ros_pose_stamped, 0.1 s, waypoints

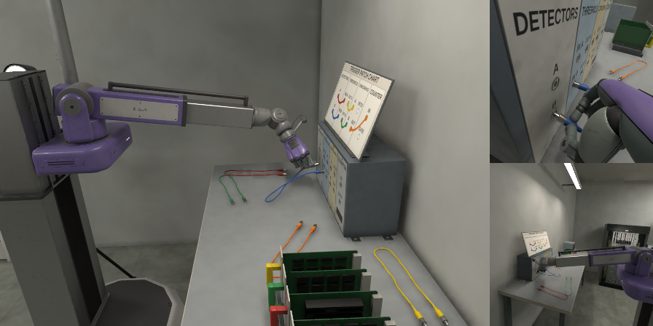R 852 27 67, 50 4 -87, 8 -100 0, 0, tips 17 38 104, 19 56 103, 7 33 70, -8 28 64, -17 31 56. Base. Camera 628 -1193 589, -2 93 -37, 100 0 -5
pose: {position: {x: 0.8520, y: 0.0268, z: 0.0673}, orientation: {x: -0.966, y: -0.040, z: -0.257, w: 0.011}}
gripper: {position: 0.0000}
thumb: {thumb_x: 0.0173, thumb_y: 0.0383, thumb_z: 0.1044}
index: {index_x: 0.0192, index_y: 0.0560, index_z: 0.1034}
middle: {middle_x: 0.0068, middle_y: 0.0328, middle_z: 0.0700}
ring: {ring_x: -0.0079, ring_y: 0.0284, ring_z: 0.0639}
little: {little_x: -0.0168, little_y: 0.0312, little_z: 0.0559}
base: {forward: 0.0000, left: 0.0000, turn_left: 0.000}

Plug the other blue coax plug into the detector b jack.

pose: {position: {x: 0.8557, y: 0.0278, z: 0.0737}, orientation: {x: -0.965, y: -0.041, z: -0.257, w: 0.011}}
thumb: {thumb_x: 0.0207, thumb_y: 0.0613, thumb_z: 0.0824}
index: {index_x: 0.0244, index_y: 0.0363, index_z: 0.0864}
middle: {middle_x: 0.0067, middle_y: 0.0330, middle_z: 0.0693}
ring: {ring_x: -0.0081, ring_y: 0.0285, ring_z: 0.0624}
little: {little_x: -0.0168, little_y: 0.0315, little_z: 0.0570}
base: {forward: 0.0003, left: 0.0000, turn_left: 0.000}
